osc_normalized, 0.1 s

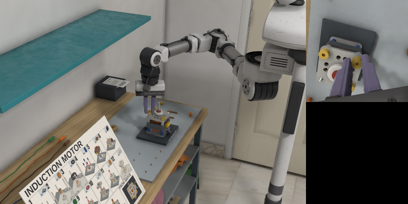R 645 49 958, 0 1 -100, 89 46 0, 16. Base. Camera 102 1380 1733, 33 -83 -46, -93 -38 2

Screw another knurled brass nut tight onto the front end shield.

[-0.003, 0.000, -0.014, 0.000, 0.000, 0.000, 0.84, 0.000, 0.000, 0.000]
